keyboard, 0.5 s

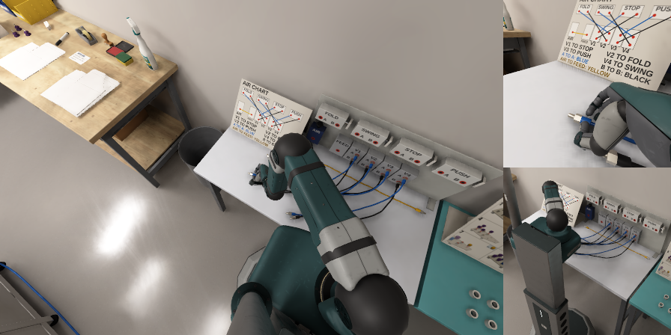R 12 993 449, -53 83 18, 32 0 95, 6, tips 17 31 105, 18 62 107, 7 43 73. Base. Camera 1846, 0 90 44, 100 0 0

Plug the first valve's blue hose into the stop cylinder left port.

> a1 f7 thumb 0 2 1 index 0 -2 0
